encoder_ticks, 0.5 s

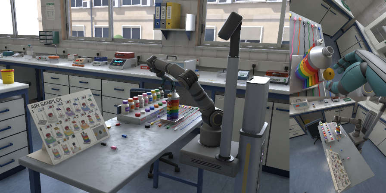R joints 131 -35 99 76 -2 107 103, 400 -109 225, 0 -1 -100, -73 -69 0, 32, tips 12 17 104, 18 62 106, 3 61 105. Torso joints 437. Base. Camera -365 1462 606, 50 -83 -24, -86 -52 1
3541,1655,3174,2918,2022,3265,3218,32,12,17,104,18,62,106,3,61,105,437,0,0,2048

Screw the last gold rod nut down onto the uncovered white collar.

3491,1635,3296,2790,2008,3161,3023,44,13,10,104,18,68,105,3,67,105,437,0,0,2048
